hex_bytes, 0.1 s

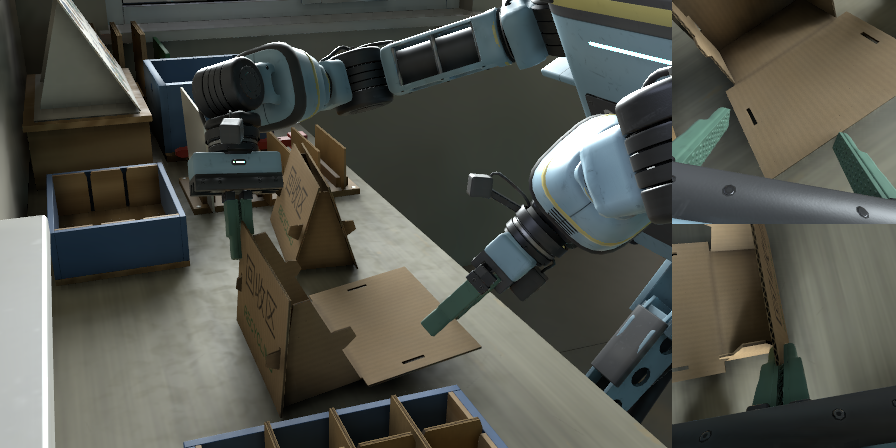R -118 405 857, 9 86 -50, -94 -9 -34, 2. L 130 444 764, -67 74 1, 37 33 87, 106. Camera 1268, 0 40 92, 100 0 0

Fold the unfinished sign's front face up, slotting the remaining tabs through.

7FB8147FD81E81A80CFF27DC81E8447D18128A5088
